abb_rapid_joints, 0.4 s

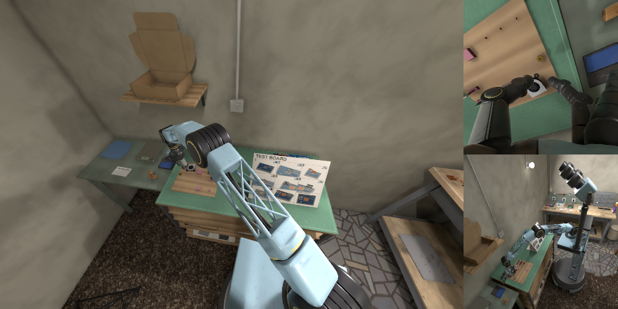R joints -54 66 3 57 -3 57 -10, 560 728 905, 0 0 -100, 40 92 0, 27, tips 0 -26 176, 30 124 157, 0 24 178, -30 125 157. Torso joints 590. Base. Head 15 48. Camera 16 225 1740, 65 17 -74, 26 -97 0
MoveAbsJ [-54.0,65.8,3.2,57.1,-3.2,57.3,-9.5], vmax, fine, tool0;
g_MoveTo 26.7;
Set_thumb [0.0,-26.1,175.6];
Set_index [30.3,124.4,157.2];
Set_middle [0.0,23.9,178.4];
Set_ring [-30.3,124.6,157.2];
Set_torso [590.3];
Set_base [0.0,0.0,0.0];
Set_head [14.9,47.9];

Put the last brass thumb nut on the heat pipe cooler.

MoveAbsJ [-55.0,66.6,5.0,59.4,-5.2,54.2,-15.4], vmax, fine, tool0;
g_MoveTo 26.8;
Set_thumb [0.0,-26.2,175.5];
Set_index [30.3,124.3,157.3];
Set_middle [0.0,24.0,178.4];
Set_ring [-30.3,123.9,157.7];
